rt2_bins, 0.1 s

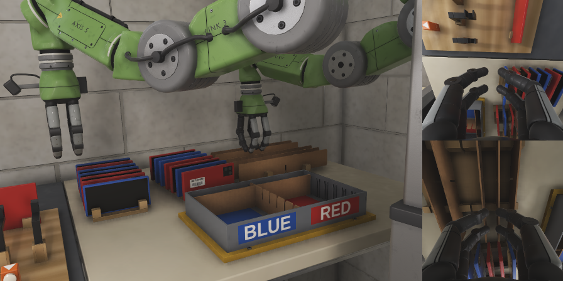R 490 -184 89, -3 0 -100, -98 21 3, 10, tips 18 -13 146, 18 13 146, -18 13 147, -18 -14 147. L 470 332 175, 0 0 -100, 98 -21 0, 16, tips 18 16 147, 18 -16 146, -18 -16 146, -18 16 146. Base. Camera -255 531 317, 78 -59 -20, -61 -79 -4

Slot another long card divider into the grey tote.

0 142 115 128 128 128 128 236 128 128 128 128 128 128 128 128 128 128 128 128 128 128 128 128 128 128 222 128 128 128 128 128 128 128 128 128 128 128 128 128 128 128
